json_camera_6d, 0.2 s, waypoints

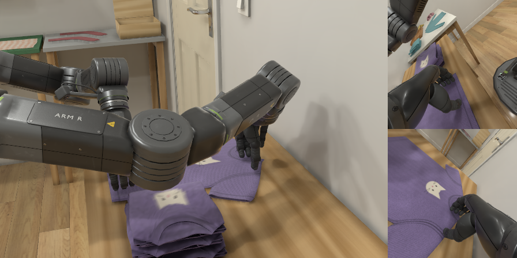R 123 63 1082, 4 93 36, -24 -34 91, 50, tips 15 15 124, 21 79 125, 4 80 125, -12 80 122, -27 82 109. L -162 100 1022, 5 93 37, -24 -35 91, 50, tips 15 -15 124, 21 -79 125, 4 -80 125, -12 -80 122, -27 -82 109. Base. Camera 489, -5 -93 -37
{"right": {"position": [0.123, 0.063, 1.082], "rotation": [-0.969, 0.128, -0.211, -0.243, -0.343, 0.908], "gripper": 0.050, "thumb": [0.015, 0.015, 0.124], "index": [0.021, 0.079, 0.125], "middle": [0.004, 0.080, 0.125], "ring": [-0.012, 0.080, 0.122], "little": [-0.027, 0.082, 0.109]}, "left": {"position": [-0.162, 0.100, 1.022], "rotation": [-0.969, 0.131, -0.209, -0.243, -0.348, 0.906], "gripper": 0.050, "thumb": [0.015, -0.015, 0.124], "index": [0.021, -0.079, 0.125], "middle": [0.004, -0.080, 0.125], "ring": [-0.012, -0.080, 0.122], "little": [-0.027, -0.082, 0.109]}, "base": [0.000, 0.000, 0.000]}

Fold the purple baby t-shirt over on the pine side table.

{"right": {"position": [0.122, 0.069, 1.085], "rotation": [-0.969, 0.128, -0.211, -0.243, -0.343, 0.907], "gripper": 0.050, "thumb": [0.015, 0.014, 0.124], "index": [0.021, 0.080, 0.125], "middle": [0.004, 0.079, 0.125], "ring": [-0.012, 0.080, 0.122], "little": [-0.027, 0.082, 0.109]}, "left": {"position": [-0.161, 0.107, 1.024], "rotation": [-0.969, 0.132, -0.209, -0.243, -0.347, 0.906], "gripper": 0.050, "thumb": [0.015, -0.014, 0.124], "index": [0.021, -0.080, 0.125], "middle": [0.004, -0.080, 0.125], "ring": [-0.012, -0.080, 0.122], "little": [-0.027, -0.082, 0.109]}, "base": [0.000, 0.000, 0.000]}
